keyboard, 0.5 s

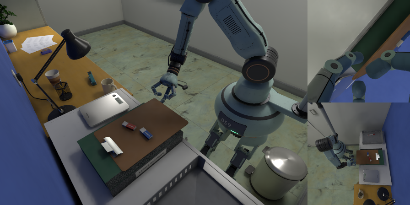R 19 581 676, -38 61 -70, -29 -79 -53, 10, tips 0 0 147, 17 10 108, -17 10 108. Camera 632, -2 66 76, 100 3 0

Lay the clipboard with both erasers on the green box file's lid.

> d32 r62 w59
